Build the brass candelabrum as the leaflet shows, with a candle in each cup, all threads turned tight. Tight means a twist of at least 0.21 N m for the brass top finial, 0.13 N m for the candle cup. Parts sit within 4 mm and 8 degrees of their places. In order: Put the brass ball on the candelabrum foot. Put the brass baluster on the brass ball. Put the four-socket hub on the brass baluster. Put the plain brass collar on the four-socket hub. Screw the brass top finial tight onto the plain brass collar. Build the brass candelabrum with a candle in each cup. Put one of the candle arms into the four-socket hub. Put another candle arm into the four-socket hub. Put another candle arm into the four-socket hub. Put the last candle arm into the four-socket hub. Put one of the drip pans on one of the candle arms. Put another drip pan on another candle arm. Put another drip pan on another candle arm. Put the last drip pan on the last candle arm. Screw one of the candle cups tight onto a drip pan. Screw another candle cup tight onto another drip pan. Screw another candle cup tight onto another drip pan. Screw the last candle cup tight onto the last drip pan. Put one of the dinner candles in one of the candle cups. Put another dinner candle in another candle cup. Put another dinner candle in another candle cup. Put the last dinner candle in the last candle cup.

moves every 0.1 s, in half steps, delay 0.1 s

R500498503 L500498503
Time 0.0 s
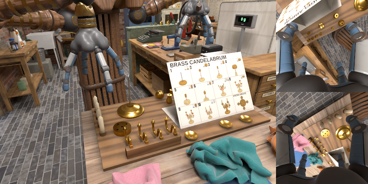C527 R458562403500600500581500559195t500390679i609500679m500609679r391500679e356504417 L571543491500600500419500441196t500610679i610500679m500390679r390500679e602476591

L505498482500496500500
L513498449500490500500
L523498421500484500500
L527496403499480498500e492502408
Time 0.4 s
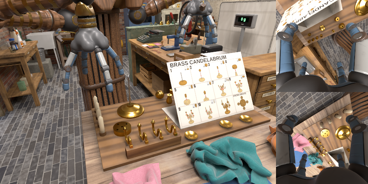C527 R458562403500600500581500559195t500390679i609500679m500609679r391500679e356504417 L573543484500600501423500437196t500610679i610500679m500390679r390500679e602476586

L528496397499480498500e487500404
L528494397499480498500e482502401
L529494399499480498500e478508403
L529496399496480498500e474512401
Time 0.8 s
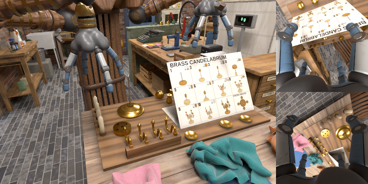C527 R458562402500600500581500559195t500390679i609500679m500609679r391500679e356504417 L580543461499600501434501425196t500610679i610500679m500390679r390500679e599477566

L528496397496480498500e470514401
L531496398498480497500e463518394
L529496399498480497500e455520394
L529496402496480498500e451524395
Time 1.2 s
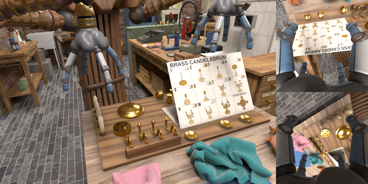C527 R458562403500600500581500559195t500390679i609500679m500609679r391500679e356503417 L586542438499600501446501416196t500610679i610500679m500390679r390500679e592479544

L524496420496484498500e452520411
L517496447498488497500
L509496474
hold
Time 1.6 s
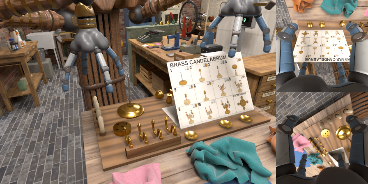C527 R458562402500600500581500559195t500390679i609500679m500609679r391500679e355504417 L591542421499600501456501410196t500610679i610500679m500390679r390500679e582483526

L502498503
hold
hold
hold
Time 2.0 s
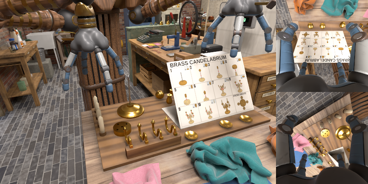C527 R458562403500600500580500559195t500390679i609500679m500609679r391500679e355503417 L591541421500600500456500410196t500610679i610500679m500390679r390500679e582483525

hold
L499498506
L500496507
hold
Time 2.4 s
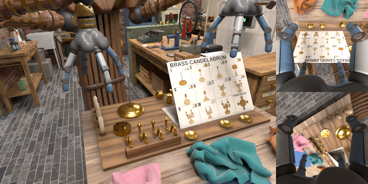C527 R458562402500600500581500559195t500390679i609500679m500609679r391500679e355504417 L591542421500600500456500410196t500610679i610500679m500390679r390500679e582483525

hold
hold
R487496495500508500500t500503500i497500500m500497500r503500500 L482502527500522500500t500497500i497500500m500503500r504500500
R473494490500516500500t500509500i491500500m500491500r509500500 L463504552500544500500t500491500i491500500m500509500r509500500
R466492487500520500500t500512500i488500500m500488500r512500500 L452502570500560500500t500488500i488500500m500512500r512500500e536494558
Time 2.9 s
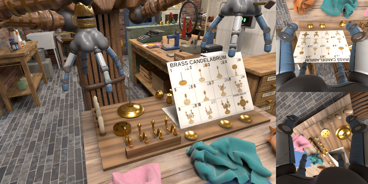C527 R457562402500600500582500557195t500391679i609500679m500609679r391500679e355504417 L589542423500600500450500414196t500609679i609500679m500391679r391500679e583482527

R464490486498520501500t500510500i489500500m500489500r511500500 L445502578501570502500t500490500i489500500m500511500r511500500e534496559
R464492484498520501500t500507500i489500500m500489500r511500500 L443504579501574502500t500492500i489500500m500511500r511500500e533504557
R466492482500520500500t500505500i489500500m500489500r511500500 L443506579501574502500t500495500i489500500m500511500r511500500e531510554
R467492484500522500500t500505500i489500500m500489500r511500500 L445506578502574503500t500495500i489500500m500511500r511500500e527512549
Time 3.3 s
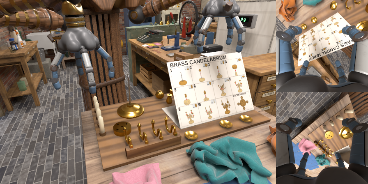C527 R449560398500600500590500544171t500404679i595500679m500595679r405500679e348503420 L578543438501600499414501448172t500596679i595500679m500405679r405500679e592481542

R465492485500520500500t500506500i489500500m500489500r511500500 L445506578502574503500t500494500i489500500m500511500r511500500e525514546
R473494490500516500500t500507500i489500500m500489500r511500500 L443506579501572502500t500493500i489500500m500511500r511500500e523516543
R481496494498512501500t500508500i489500500m500489500r511500500 L443506582503572500500t500492500i489500500m500511500r511500500e520520539
R492496499t500509500i489500500m500489500r511500500 L443506582503574500500t500491500i488500500m500511500r512500500e518520536
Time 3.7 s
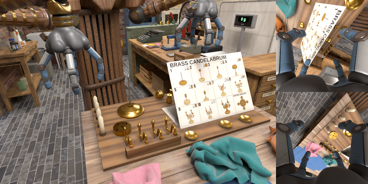C527 R442559394500600500595499530150t500411679i581500679m500581679r419500679e343502424 L565544454501600499400501502151t500588679i582500679m500418679r419500679e598482554

Rt500509500i489500500m500489500r511500500 L443506579502574503500t500491500i488500500m500512500r512500500e517524532
Rt500509500i488500500m500488500r512500500 L445506575502570503500t500491500i488500500m500512500r512500500e515524529
Rt500509500i488500500m500488500r512500500 L449506570503566500500t500491500i488500500m500512500r512500500e513524522
Rt500509500i488500500m500488500r512500500 L460504555503550500500t500491500i488500500m500512500r512500500e509520513
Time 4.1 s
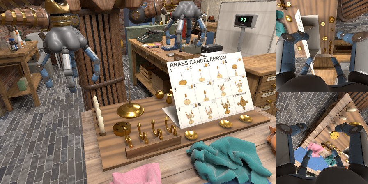C527 R441559393500600500596500528126t500422679i568500679m500568679r432500679e342502424 L553546471500600499416501554126t500578679i568500679m500432679r432500679e602486563

Rt500510500i495500500m500495500r505500500 L475502537503532500500t500490500i488500500m500512500r512500500e506514505
Rt500512500i494500500m500494500r506500500 L488500518501516502500t500488500i488500500m500512500r512500500e503508500
Rt500512500 L497500507501504502500t500488500i487500500m500513500r513500500
Rt500503499i493500499m500493499r507500499 Lt500488500i487500500m500513500r513500500
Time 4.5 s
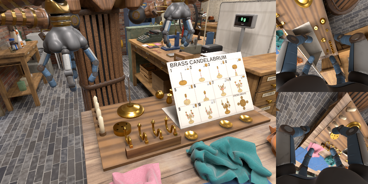C527 R441559393500600500596500528104t500435679i559500679m500559679r441500679e342502424 L547546479501600499433501575100t500565679i554500679m500446679r446500679e603488566

Rt500513497i479500494m500479494r521500494 Lt500487500i489500500m500511500r507500500
Rt500502499i499500499m500499499r501500499 Lt500487500i494500500m500506500r506500500
Rt500511499i491500498m500491498r509500498 Lt500487500i497500500m500504500r504500500
R501496504t500498502i511500503m500511503r489500503 Lt500496499i493500498m500507498r507500498
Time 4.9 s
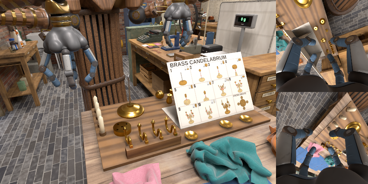C527 R441559393500600500596500528078t500446677i544500676m500544676r456500676e342502424 L547546479500600500433500574071t500549679i541500679m500459679r457500679e603489566

R500496507t500498501 Lt500498500i499500500m500501500r502500500
Lt500497499i497500499m500503499r503500499
Lt500486496i486500494m500514494r515500494
Lt500499500i502500500m500498500r499500500
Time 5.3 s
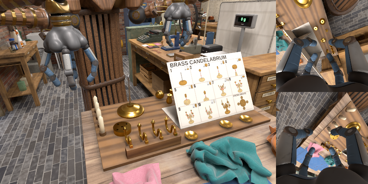C527 R441559394500600500596500528090t500445679i554500679m500554679r446500679e342502424 L547546479500600500433500574062t500543679i538500679m500462679r462500679e603489566

Ri501500500 Lt500500501
hold
hold
hold
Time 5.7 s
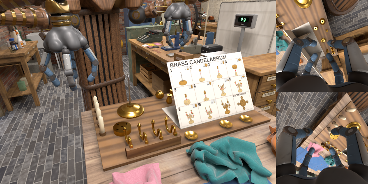C527 R441559394500600500596500528091t500444679i555500679m500555679r445500679e342502424 L547546479500600500433500574058t500540679i538500678m500462678r462500678e603489566

Re505494497 L501500504e502498496
Le502494496
Re504492495 Le502494496
Re504494495 Le504496495
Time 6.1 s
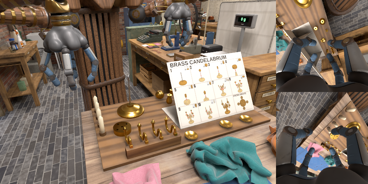C527 R441559394500600500596500528091t500444679i556500679m500555679r445500679e342500424 L547546479500600500433500574060t500539679i539500678m500461678r461500678e603487566

R501498502e504490495 Le504492495
Re504488495 Le502490496
Re502488496 Le502488496
Re502488496 Le504486495
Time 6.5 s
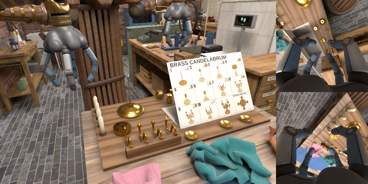C527 R441559394500600500596500528091t500444679i556500679m500555679r445500679e342498424 L547547479500600500433500574060t500539679i539500678m500461678r461500678e604485566

Re502486496 L500500503e504486495
R500500503e504484495 Le504486495
R501500504e505484497 Le503484498
Re505486497 Le502486496
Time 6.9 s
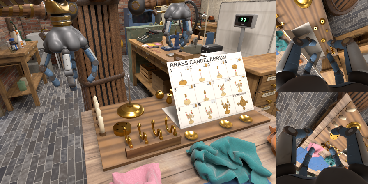C527 R441559394500600500596500528091t500444679i556500679m500555679r445500679e341495423 L547547479500600500433500574060t500539679i539500678m500461678r461500678e605481566

Re505488497 Le502490496
Re505488497 Le502490496
Re505490497 Le502490496
Re505488497 Le502490496
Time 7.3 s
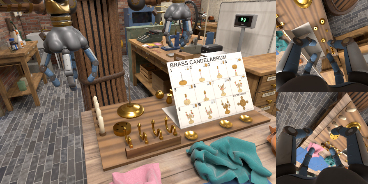C527 R441559394500600500596500528091t500444679i556500679m500555679r445500679e341491423 L547547479500600500433500574060t500539679i539500678m500461678r461500678e605478565

Re505486497 Le502488496
R500498503500500500500e505486497 Le502486496
Re505486497 Le502486496
Re505484497 Le502486496
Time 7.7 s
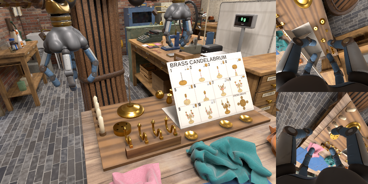C527 R441559394500600500596500528091t500444679i556500679m500555679r445500679e341488423 L547547479500600500433500574060t500539679i539500678m500461678r461500678e606475565

Re506484498 L501500504e501486494
Re506482498 Le501484494
Re506482498 Le501482494
Re506480498 Le499482496
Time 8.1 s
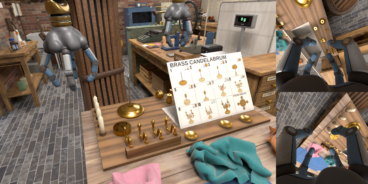C527 R441559394500600500596500528091t500444679i556500679m500555679r445500679e341484424 L547547479500600500433500574060t500539679i539500678m500461678r461500678e606471565

Re508482497 Le501482494
Re508482497 Le499484496
Re506484498 Le499488496
Re506486498 L500496503e499488496
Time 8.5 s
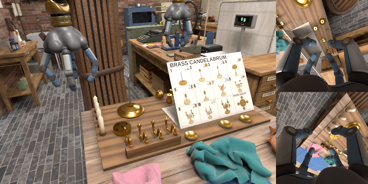C527 R441559394500600500596500528091t500444679i556500679m500555679r445500679e341480424 L547547479500600500433500574060t500539679i539500678m500461678r461500678e606467564

R501496504e506488498 Le499488496
R501496504e506492498 Le499492496
Re506492498 Le499494496
Re506494498 L501498504e498496497
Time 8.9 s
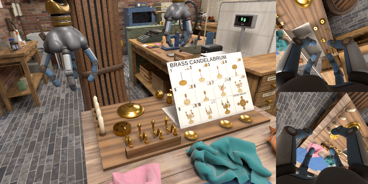C527 R441559394500600500596500528091t500444679i556500679m500555679r445500679e342477424 L547546479500600500433500574060t500539679i539500678m500461678r461500678e606464564

Le499498498
R501496504
hold
hold
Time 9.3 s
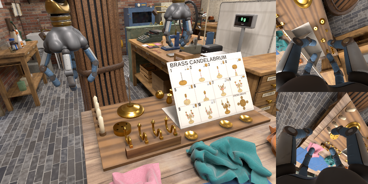C527 R441559394500600500596500528091t500444679i556500679m500555679r445500679e342475424 L547546479500600500433500574060t500539679i539500678m500461678r461500678e606463564

hold
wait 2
R502498503 L502498506 B500500499
R507498503500498500500 L503498508500498500500 B501501497
R511498502 L504498512 B501503494
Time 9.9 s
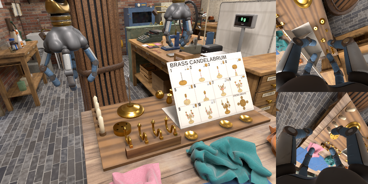C527 R441559394500600500596500528091t500444679i556500679m500555679r445500679e342475424 L547546479500600500433500574060t500539679i539500678m500461678r461500678e606463564

R516496501500496500500 L504498517500496500500 B502504491
R519496503500496500500 L507498520500494500500 B502504488
R522496504500494500500 L506498523500494500500 B503505487
R526498502500494500500 L506500525500494500500 B503506485
